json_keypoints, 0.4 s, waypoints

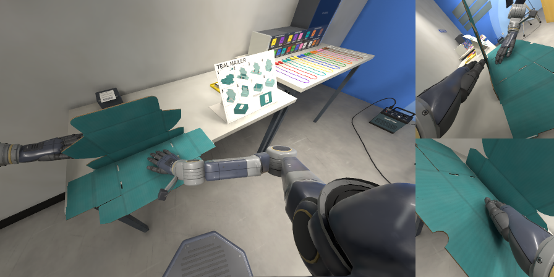R 436 79 744, 20 14 -97, 76 60 25, 30, tips 55 104 74, 27 143 98, 4 154 101, -18 144 98, -40 123 85. L 500 369 856, 10 -35 -93, -29 89 -36, 30, tips 56 -103 76, 27 -144 97, 4 -153 102, -17 -144 97, -40 -123 85. Base. Camera 107 -19 1296, 65 -17 -74, -25 -97 0
{"right": {"points": [411.8, 61.6, 860.0, 417.2, 64.2, 737.6, 455.0, 93.7, 749.9], "thumb": [55.2, 103.8, 74.2], "index": [26.8, 143.0, 97.8], "middle": [4.4, 153.8, 101.1], "ring": [-17.7, 144.0, 98.4], "little": [-40.1, 122.7, 85.2]}, "left": {"points": [488.2, 411.3, 968.0, 493.2, 391.7, 847.1, 507.7, 347.1, 865.3], "thumb": [56.5, -103.0, 75.6], "index": [26.8, -143.5, 96.9], "middle": [4.5, -153.0, 101.5], "ring": [-17.5, -144.4, 97.2], "little": [-40.1, -122.7, 85.2]}, "base": [0.0, 0.0, 0.000]}

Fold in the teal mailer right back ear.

{"right": {"points": [416.0, 64.1, 849.6, 418.5, 65.9, 728.4, 445.9, 86.9, 734.3], "thumb": [55.8, 103.7, 73.7], "index": [26.6, 137.8, 103.4], "middle": [4.4, 140.0, 114.8], "ring": [-16.8, 141.2, 101.2]}, "left": {"points": [557.8, 452.0, 929.6, 569.9, 428.0, 810.0, 591.3, 387.9, 830.6], "thumb": [54.1, -103.8, 74.3], "index": [26.6, -143.7, 96.5]}, "base": [0.2, 0.1, 0.000]}
